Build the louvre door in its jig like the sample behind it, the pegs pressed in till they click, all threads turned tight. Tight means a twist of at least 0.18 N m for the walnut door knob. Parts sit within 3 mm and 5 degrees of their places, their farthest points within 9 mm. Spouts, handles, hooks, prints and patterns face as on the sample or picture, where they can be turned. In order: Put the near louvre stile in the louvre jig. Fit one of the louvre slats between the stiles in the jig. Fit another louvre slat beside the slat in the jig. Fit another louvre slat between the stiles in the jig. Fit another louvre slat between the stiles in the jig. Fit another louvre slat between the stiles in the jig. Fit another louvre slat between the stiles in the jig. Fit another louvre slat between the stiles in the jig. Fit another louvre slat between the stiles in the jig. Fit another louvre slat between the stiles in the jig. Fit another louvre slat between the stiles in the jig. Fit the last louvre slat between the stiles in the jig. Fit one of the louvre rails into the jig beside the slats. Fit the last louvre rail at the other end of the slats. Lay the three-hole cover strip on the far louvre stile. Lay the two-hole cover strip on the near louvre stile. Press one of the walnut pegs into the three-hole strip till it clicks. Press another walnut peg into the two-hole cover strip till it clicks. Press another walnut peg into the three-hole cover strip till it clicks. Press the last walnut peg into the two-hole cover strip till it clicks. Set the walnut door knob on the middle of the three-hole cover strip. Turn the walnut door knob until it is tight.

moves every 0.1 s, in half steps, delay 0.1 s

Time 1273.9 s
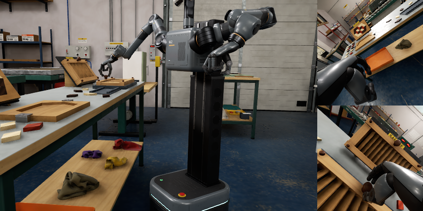C509 R398521772498600501401498490032t517522623i526571624m506571624r487540566e494420763 L559506512500600500599500512012t518473607i526434609m506456575r487460567e628439585

R500500500499388502500
R500500500500388500500
R501502503502390501500
R499502502500390500500
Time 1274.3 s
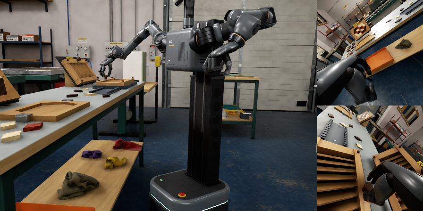C509 R399521772498600499440498420032t517523623i526571624m506571624r487540567e486431768 L559506512500600500599500512012t518473607i526434609m506456575r487460567e628439585

R499502502501390498500
R499502502503388499500
R499500502503390499500
R500500500501392498500
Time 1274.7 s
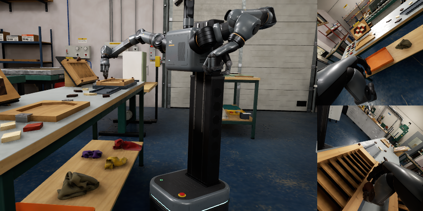C509 R399521773499600498518498402032t517523623i526571624m506571624r487540567e469447766 L559506512500600500599500512012t518473607i526434609m506456575r487460567e628439585

R498500499501402498500
R498500499501418498500
R498500499503450499500
hold
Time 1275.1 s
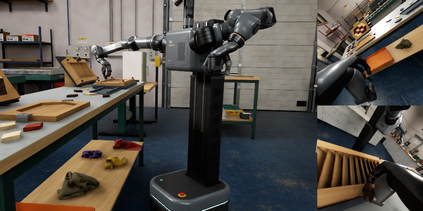C509 R398521773501600497575497434032t517523623i526571624m506571624r487540567e455460757 L559506512500600500599500512012t518473607i526434609m506456575r487460567e628439585

Rt500500501
R500500500500500500500
Rt500501500i500498500m500498500
Rt500505500i500496500m500496500
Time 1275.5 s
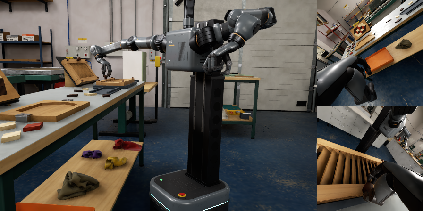C509 R399521773501600498577498437032t517522624i526571624m506571624r487540567e454460756 L559506512500600500599500512012t518473607i526434609m506456575r487460567e628439585

R500500500500502500500t500506500
R500500500500504500500t499500500i500496500m500496500
R501500498500510500500t500499499i500496500m500496500
R501500498500526500500i500496500m500496500
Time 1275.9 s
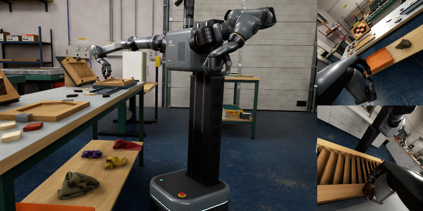C509 R398521773501600498576498435027t516524624i525567624m506567624r487540567e454461756 L559506512500600500599500512012t518473607i526434609m506456575r487460567e628439585

R502500501500546500500t501500500i500496500m500496500
R502500501500570500500t501506500i500499500m500499500
R500500500499590502500t501516497i500495498m500495498r500500498
R500498500499602502500t502525493i499490496m500490495r500500497
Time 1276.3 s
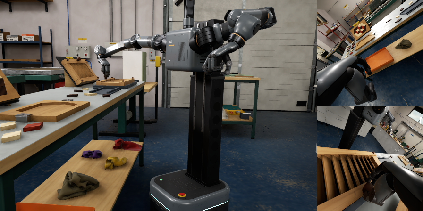C509 R399521772500600498543498410025t517524624i525564625m506566625r487540567e460457761 L559506512500600500599500512012t518473607i526434609m506456575r487460567e628439585

R498498499497608501500t502525492i499488496m500488495
R498498499497610501500t503525492i499486496m500486494r500500497e577412517
R498496499499612502500i499487496r500500497
R498498499499612502500
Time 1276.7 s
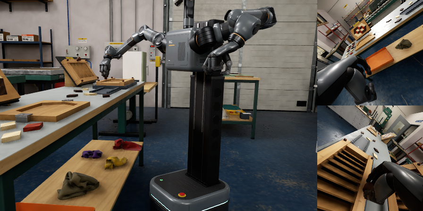C509 R399521772499600498465498406022t516526623i525564624m506566624r487540563e475440767 L559506512500600500599500512012t518473607i526434609m506456575r487460567e628439585

R497498501499610502500r500500497
R499498502500610500500
R497498503500608500500
R497498503502608501500r500501498
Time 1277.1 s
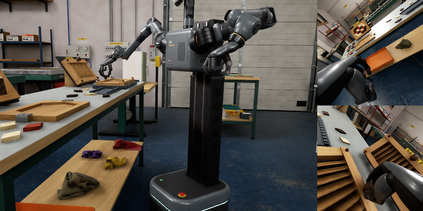C509 R398521771499600499407498463022t516526623i525563624m506566624r487540560e490426766 L559506512500600500599500512012t518473607i526434609m506456575r487460567e628439585

R497496503501606503500
R494494504501606503500
R494494504499608502500r500501498e455462447
R495496502502608501500
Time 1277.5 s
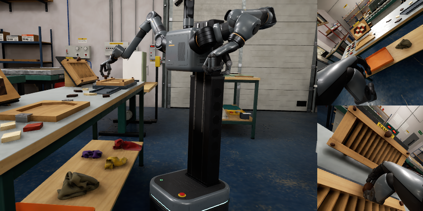C509 R397521772498600501409498541022t517526623i525563624m506565624r487541558e490416759 L559506512500600500599500512012t518473607i526434609m506456575r487460567e628439585

R497498503503608499500
R498498504500608500500
R500498504498610499500
R501498503498610499500
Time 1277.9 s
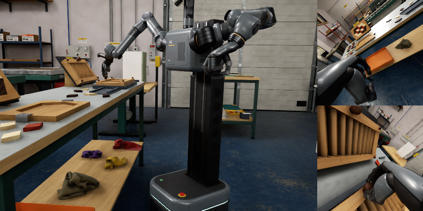C509 R397521772500600502468498595022t516526623i525563624m506565624r487542557e480418756 L559506512500600500599500512012t518473607i526434609m506456575r487460567e628439585

R501500503499608497500
R501500503499600497500
R504500502501586498500
R504500502501552498500
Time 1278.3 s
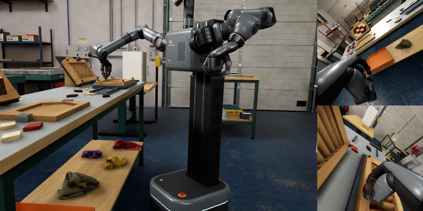C509 R397521773502600501543499590022t516526623i525563624m506565624r487542557e470438763 L559506512500600500599500512012t518473607i526434609m506456575r487460567e628439585

R503500499501518498500
Rt503523493i499490497m500488496r500501500
Rt503524492m500488495
Rt502521494i499491497m500490496
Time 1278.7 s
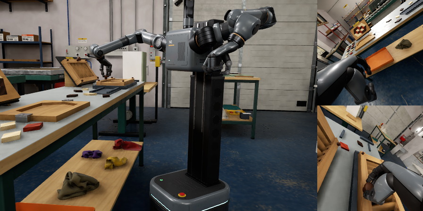C509 R397521773503600501557498582022t517526623i525563624m506565624r487542557e467446764 L559506512500600500599500512012t518473607i526434609m506456575r487460567e628439585

Rt501508498i500496499m500496498
R502500501500494500500t500499500i500500499m500500499r500499500
R500500500500476500500t500499500i500501500m500501500
R500500500499452502500t500498500i500502500m500502500
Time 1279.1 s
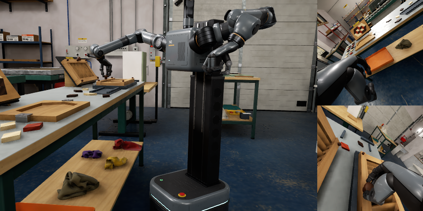C509 R397521773503600501554498584024t517524624i525564624m506566624r487542557e467446764 L559506512500600500599500512012t518473607i526434609m506456575r487460567e628439585

R499498497499428502500t499498500i500502500m500502500
R499498497502408501500t499496500i500504500m500504500
R499498497502398501500
R500498500502392501500t500499500i500503500r500500502
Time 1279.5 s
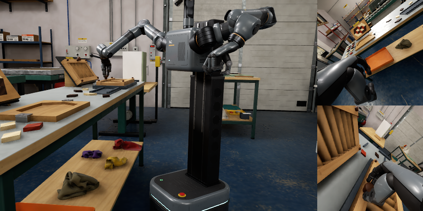C509 R397522773501600503499497600031t517521624i525567624m506569624r487542557e473430761 L559506512500600500599500512012t518473607i526434609m506456575r487460567e628439585

R500498500500390500500t500501500i500502500r500499505
R501498498500390500500i500502500r500500506
R501496498499388502500r500499506
R504498500500390500500t500502500r500499505
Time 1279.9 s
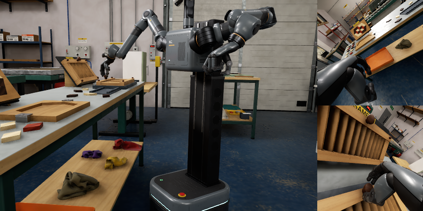C509 R397521772499600503426497567033t517521624i526570624m506571624r487541562e483414753 L559506512500600500599500512012t518473607i526434609m506456575r487460567e628439585

R507502503500390500500
R507506503498390499500
R504506502499390497500e515556547
R500504500500390500500
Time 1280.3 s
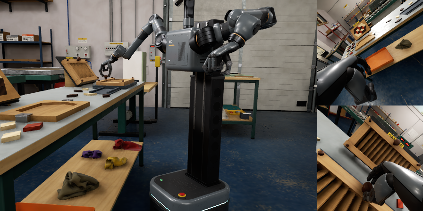C509 R398521772498600501400498492032t517523624i526571624m506571624r487540566e494420764 L559506512500600500599500512012t518473607i526434609m506456575r487460567e628439585

R498500499500388500500r500500501
R500500500500390500500
R501500503500390500500
R499500502500390500500
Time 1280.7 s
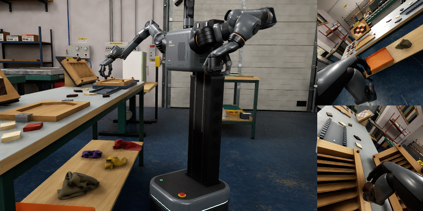C509 R399521772498600499438498421032t517523624i526571624m506571624r487540566e486430768 L559506512500600500599500512012t518473607i526434609m506456575r487460567e628439585

R499502502500390500500
R497502501500388500500
R497502501503390499500
R497502501503392499500
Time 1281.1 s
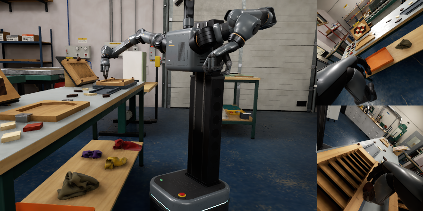C509 R399521773499600497517497401032t517523624i526571624m506571624r487540567e469446766 L559506512500600500599500512012t518473607i526434609m506456575r487460567e628439585

R498500499501402498500
R496500498501414498500
R496500498503446499500
hold
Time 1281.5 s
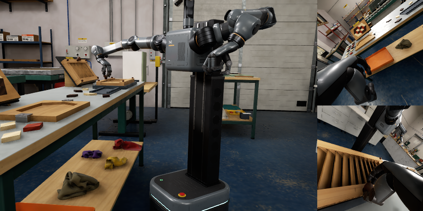C509 R399521773501600497575497434032t517523624i526571624m506571624r487540567e456460757 L559506512500600500599500512012t518473607i526434609m506456575r487460567e628439585

hold
Ri500499500m500498500
R498500499500502500500i500496500m500495500
R498500499500504500500
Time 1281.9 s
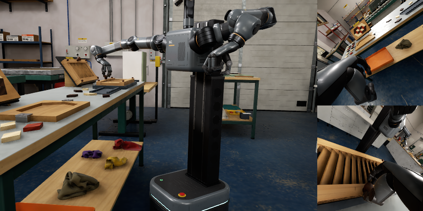C509 R399521773501600498577498436031t517523624i526570624m506570624r487540567e454461756 L559506512500600500599500512012t518473607i526434609m506456575r487460567e628439585

R500500500500510500500i500496500m500495500
R500500500500526500500i500496500m500495500
R502498501500544500500i500496500m500499500
R502500501499570502500i500496500
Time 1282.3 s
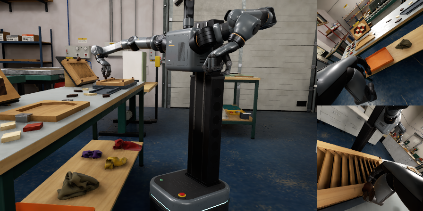C509 R398521773501600498567498426026t517522624i525565624m506565625r487540567e455461757 L559506512500600500599500512012t518473607i526434609m506456575r487460567e628439585

R500500500499590502500t501505499i500499500m500497499
R500498500499604502500t501515497i500495498m500492497r500501498
R498498499499608502500t502524493i499490496m500487495r500500497
R498498499497612501500t502525492i499488496m500485494e576408516
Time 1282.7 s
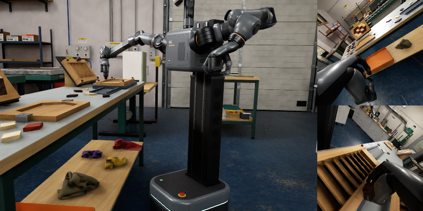C509 R399522772500600498516498401024t517525623i525564625m506566625r487540566e467449765 L559506512500600500599500512012t518473607i526434609m506456575r487460567e628439585

R498498499497612501500i499487496m500484494r500500497
R497498501499612502500r500500497e580428505
R497498501499610502500
R497498501499610502500i499488496r500500497
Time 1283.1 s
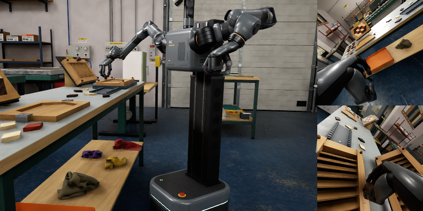C509 R398522771498600499430498429022t517526623i525563624m506565625r487540562e483432767 L559506512500600500599500512012t518473607i526434609m506456575r487460567e628439585

R497498503500610500500
R497498503502606501500
R497496503502604501500r500501497
R496496505499604502500
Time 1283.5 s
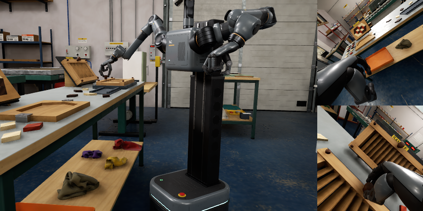C509 R398522771498600501400498502022t517526623i525563624m506565625r487540559e493421764 L559506512500600500599500512012t518473607i526434609m506456575r487460567e628439585

R494496504499604502500
R494496504502606501500e451482456
R498498506502608501500t502525492i499490497r500502499
R500498504500610500500
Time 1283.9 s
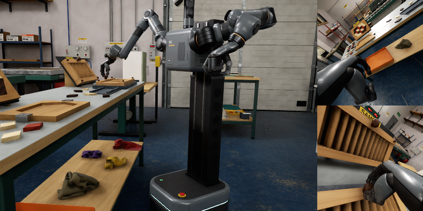C509 R397522772499600502431498573021t516525623i525562624m506564625r487541557e485414754 L559506512500600500599500512012t518473607i526434609m506456575r487460567e628439585

R500500504499610497500
R501500503499608497500
R501500503498608499500
R504500502498600499500
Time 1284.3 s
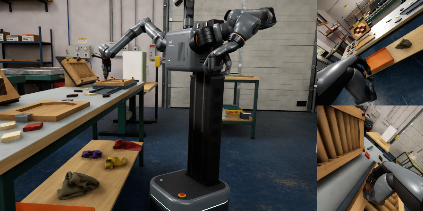C509 R397522773501600502506498600021t516525623i525562624m506564625r486543556e475426759 L559506512500600500599500512012t518473607i526434609m506456575r487460567e628439585

R504500502499588497500
R504502500501556498500
R503502499501522498500
R503500499500504500500
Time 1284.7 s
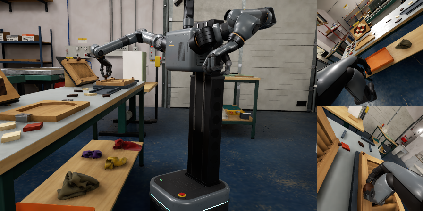C509 R397521773502600501556498583022t516525623i525562624m506564625r486543556e468445764 L559506512500600500599500512012t518473607i526434609m506456575r487460567e628439585

R501500498
Rt502522494i499492498m500488495 L503500499
Rt501509498i500497499m500495498 L501500498
R502500501500496500500t500499500i500501500m500501500
R500500500500478500500t500499500
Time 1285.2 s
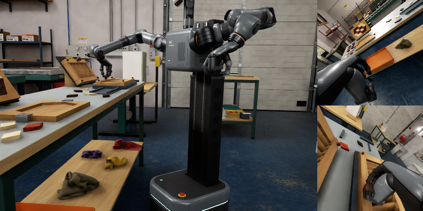C509 R397521773502600501557498582023t517525623i525563624m506565625r486543556e467446764 L559506512500600500599500512012t518473607i526434609m506456575r487460567e628439585

R501500498500454500500t500498500i500502500m500502500
R499500497500428500500t500498500i500502500m500502500 L502500501
R498498499502408501500t500496500i500504500m500505500e539402475
R498498499502396501500t500497500i501506500m500505499r500499504
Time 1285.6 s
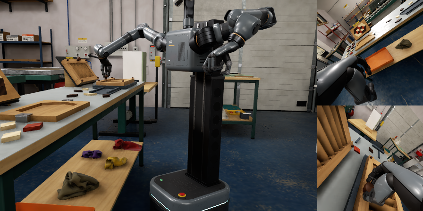C509 R397522773502600502520498598028t517522623i525565624m506568626r486543556e471436763 L559506512500600500599500512012t518473607i526434609m506456575r487460567e628439585

R499498497499394502500t500499500r500499505
R501498498500392500500t500502500m500501499r500499505
R501496498502390501500r500499505
R500496500499390502500r500499505
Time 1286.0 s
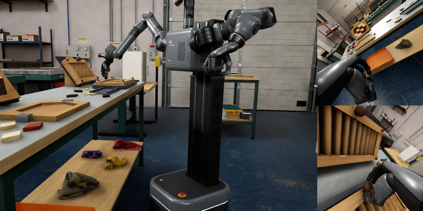C509 R397522772500600503452498588034t517520623i526571624m506572625r487542561e480417755 L559506512500600500599500512012t518473607i526434609m506456575r487460567e628439585

R504498500498388499500r500499504
R507502503500390500500t500502500r500499503
R507506503500388500500
R506508500501390498500
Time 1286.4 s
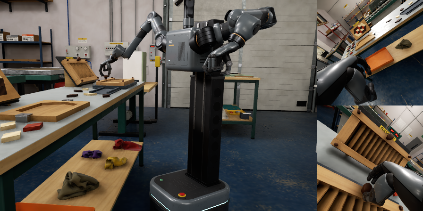C509 R397521772498600502403497525033t517521624i526571624m506572624r487541566e491417760 L559506512500600500599500512012t518473607i526434609m506456575r487460567e628439585

R504504502501390498500
R500500500500388500500
R500500500500390500500
R501500503500388500500
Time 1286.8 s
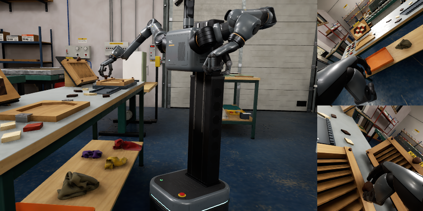C509 R398521772498600500422498437032t517523624i526571624m506571624r487540566e490428768 L559506512500600500599500512012t518473607i526434609m506456575r487460567e628439585

R501502503500390500500
R499502502500390500500
R497502501501390498500
R498500499501390498500
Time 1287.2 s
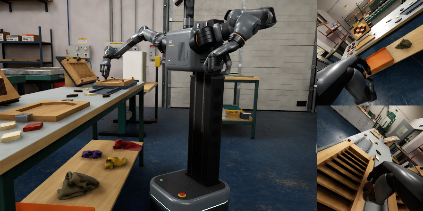C509 R399521772498600498493497400032t517523624i526571624m506571624r487540566e474441767 L559506512500600500599500512012t518473607i526434609m506456575r487460567e628439585

R500502500503390499500
R498502499503398499500
R498500499501412498500
R498498499501444498500
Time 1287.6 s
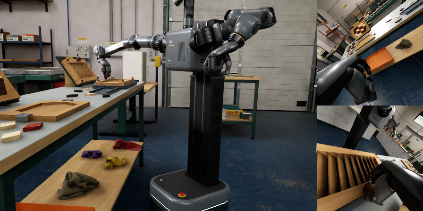C509 R399522773500600497565498424032t517523624i526571624m506571624r487540566e458457759 L559506512500600500599500512012t518473607i526434609m506456575r487460567e628439585

R498498499503478499500
hold
hold
Rt500499500i500499500m500499500
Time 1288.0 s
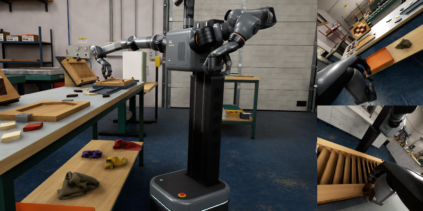C509 R399521773501600498577498436032t517523624i526571624m506571624r487540566e454460756 L559506512500600500599500512012t518473607i526434609m506456575r487460567e628439585

R498500499500502500500t500499500i500496500m500495500
R500500500500504500500t500499500
R500500500500508500500t500501500i500496500m500495500
R500500500500524500500t500501500i500496500m500495500
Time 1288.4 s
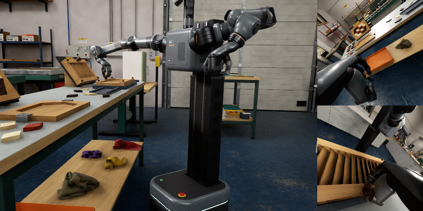C509 R399522773501600498576498435029t517522624i525568624m506567624r487540566e454460756 L559506512500600500599500512012t518473607i526434609m506456575r487460567e628439585

R500500500500544500500i500496500m500495500
R502500501499570502500i500496500m500501500
R502500501499590502500t500502500i500501500m500499500
R500498500499600502500t501518496i499493498m500492497r500500499
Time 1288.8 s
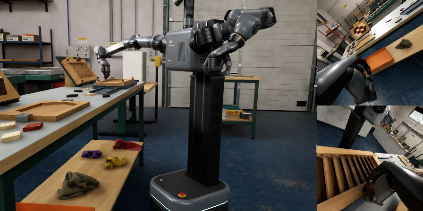C509 R399522772500600498544498410027t517522624i525564625m506566625r487540566e459457760 L559506512500600500599500512012t518473607i526434609m506456575r487460567e628439585

R498498499499606502500t503533489i499485495m500483493r500500497
R498498499497610501500t505542481i498479492m500477489
R498498499497610501500r500500497e579422513
R497498501499610502500t506541481i498478491m500476488r500500497
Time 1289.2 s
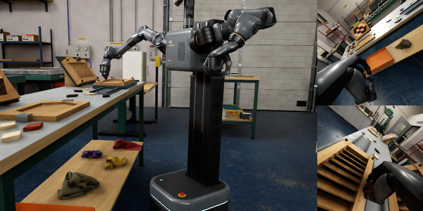C509 R399522772499600498467498406021t516527623i525564624m506565625r487540564e474440767 L559506512500600500599500512012t518473607i526434609m506456575r487460567e628439585

R497498501499608502500
R499498502500606500500r500500497
R499498502500606500500r500500497
R498498504502608501500
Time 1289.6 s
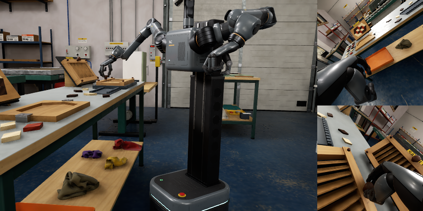C509 R398522771498600499409498459021t516527623i525564624m506565625r487540561e490427767 L559506512500600500599500512012t518473607i526434609m506456575r487460567e628439585

R497496503501606503500r500501497
R494496504501606503500
R494496504499606502500e458460446
R494496504500608500500
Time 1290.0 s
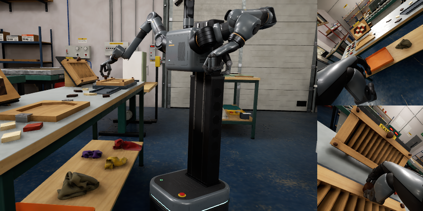C509 R397522772498600501407498537021t517527623i525563624m506565625r487541557e491417760 L559506512500600500599500512012t518473607i526434609m506456575r487460567e628439585

R496498505500606500500t506541480r500501499e459510490
R500498504501596498500
R501498503501580498500
R501498503501548498500
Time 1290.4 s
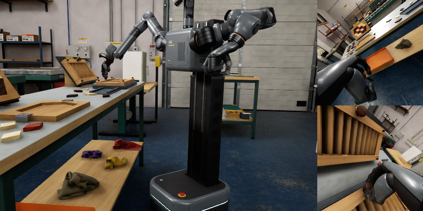C509 R397522772500600502457499590021t517527623i525563624m506565625r486542556e482418756 L559506512500600500599500512012t518473607i526434609m506456575r487460567e628439585

R502498501502516501500
Rt505539482i498480492m500478489r500501500
R502498501500500500500
Rt506541480i498479491m500476488
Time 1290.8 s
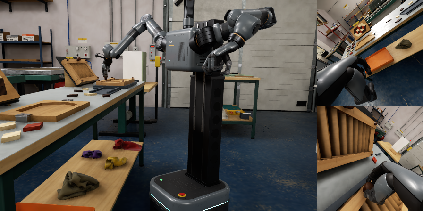C509 R397522772500600502470498595021t517527623i525563624m506565625r486543556e479421758 L559506512500600500599500512012t518473607i526434609m506456575r487460567e628439585

hold
R501498503500506500500
R501498503500544500500
R500498504500586500500
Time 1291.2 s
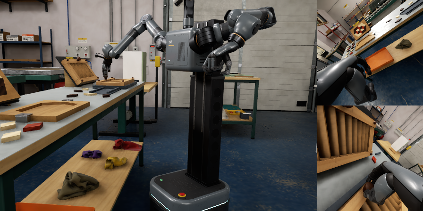C509 R397522772500600502476498597021t517527623i525563624m506565625r486543556e479422758 L559506512500600500599500512012t518473607i526434609m506456575r487460567e628439585

R500500504500602500500
R501500503501594498500
R504500502501560498500
hold
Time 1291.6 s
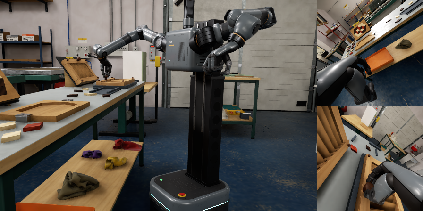C509 R397522773502600501543498590021t517527623i525563624m506565625r486543556e470439764 L559506512500600500599500512012t518473607i526434609m506456575r487460567e628439585

Rt505539482i498480492m500478489
hold
R502500501t504532488i499484494m500482492
R502498501t501512498i500494499m500493498
R502498501500494500500t500499500i500501500m500501500
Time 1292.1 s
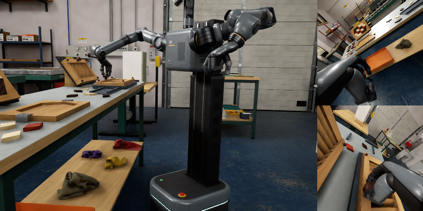C509 R397522773502600502546498589021t517526623i525563624m506565625r486543556e469442764 L559506512500600500599500512012t518473607i526434609m506456575r487460567e628439585

R500498500500474500500t500499500i500501500
R501498498500452500500t500499499i500502499m500502499
R501498498500428500500t500499500i500502500m500502500
R499498497502410501500t500496500i501506500m500505500r500499502
